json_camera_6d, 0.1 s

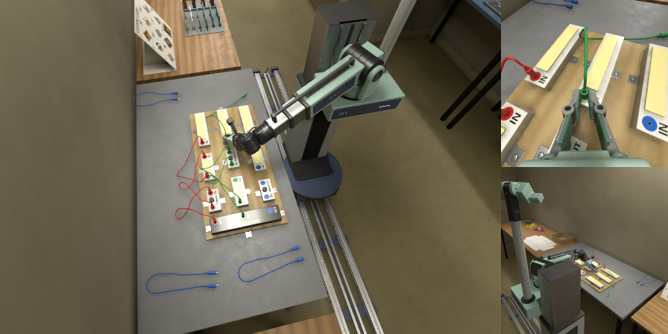R -110 -139 1296, -47 -20 86, 80 -52 31, 12. Base. Camera 1096, 0 -52 -86
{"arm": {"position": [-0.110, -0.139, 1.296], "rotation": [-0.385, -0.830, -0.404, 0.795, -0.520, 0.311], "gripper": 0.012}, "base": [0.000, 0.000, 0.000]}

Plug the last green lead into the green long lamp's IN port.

{"arm": {"position": [-0.110, -0.140, 1.296], "rotation": [-0.383, -0.830, -0.405, 0.795, -0.520, 0.312], "gripper": 0.022}, "base": [0.000, 0.000, 0.000]}
